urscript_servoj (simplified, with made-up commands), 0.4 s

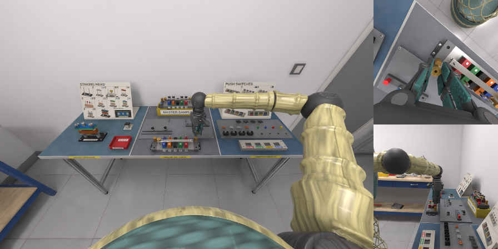R joints 97 48 78 114 -89 -82 -126, 680 -175 106, 1 -1 -100, -18 98 -1, 20. Torso joints 680. Head -10 42. Camera 133 -15 677, 73 -12 -67, -17 -99 0
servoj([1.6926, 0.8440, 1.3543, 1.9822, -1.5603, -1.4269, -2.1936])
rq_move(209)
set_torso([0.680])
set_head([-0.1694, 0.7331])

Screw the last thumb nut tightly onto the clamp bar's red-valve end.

servoj([1.6860, 0.7988, 1.3580, 2.0330, -1.5666, -1.4197, -2.6280])
rq_move(231)
